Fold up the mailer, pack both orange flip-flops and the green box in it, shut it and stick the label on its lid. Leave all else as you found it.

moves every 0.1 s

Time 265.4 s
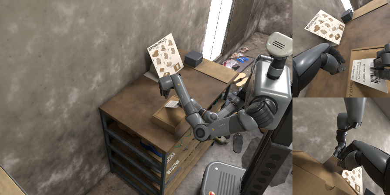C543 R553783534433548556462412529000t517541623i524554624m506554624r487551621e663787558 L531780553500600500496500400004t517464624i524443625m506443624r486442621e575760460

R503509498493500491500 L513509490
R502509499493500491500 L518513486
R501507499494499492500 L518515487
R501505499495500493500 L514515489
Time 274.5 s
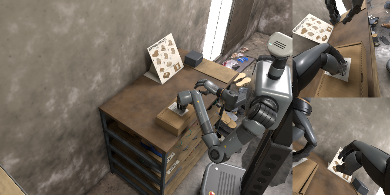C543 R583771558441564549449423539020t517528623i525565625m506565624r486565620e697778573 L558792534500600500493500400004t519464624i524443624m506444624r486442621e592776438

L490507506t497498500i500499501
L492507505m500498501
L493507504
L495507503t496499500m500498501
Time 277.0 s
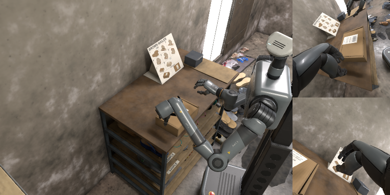C543 R583771559441564549449423539020t517528623i525565625m506565624r486565620e697778573 L526770489500600500493500400030t516477624i526430625m506430625r485430621e584764420

hold
L500500499
L501501499
hold
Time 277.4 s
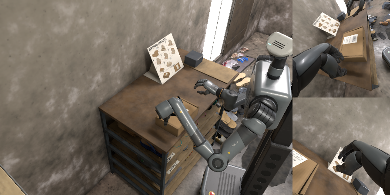C543 R582771559441564549449423539020t517528623i525565625m506565624r486565620e697778573 L526770489500600500493500400030t516477624i526430625m506430625r485430621e584764420

L500500500
hold
hold
hold
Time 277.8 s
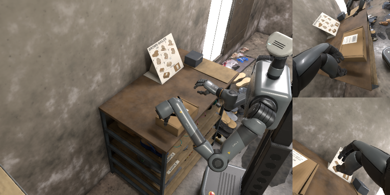C543 R582771559441564549449423539020t517528623i525565625m506565624r486565620e697778573 L526770489500600500493500400030t516477624i526430625m506430625r485430621e584764420

hold
hold
hold
hold
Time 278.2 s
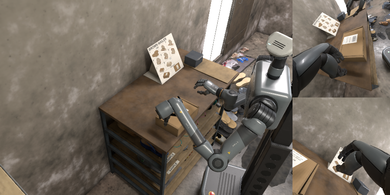C543 R582771559441564549449423539020t517528623i525565625m506565624r486565620e697778573 L526770489500600500493500400030t516477624i526430625m506430625r485430621e584764420

done
